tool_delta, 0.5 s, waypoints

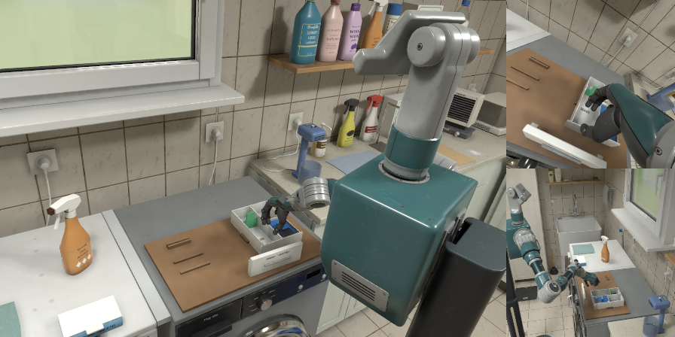R 125 763 995, -19 98 -4, -51 -7 86, 35, tips 15 22 124, 24 72 125, 7 72 125, -10 41 64, -22 39 60. Camera 896, 4 49 87, 100 -9 0

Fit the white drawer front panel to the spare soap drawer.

R503444514501522502501t500500500i500500500m500500500r500500502l501501499
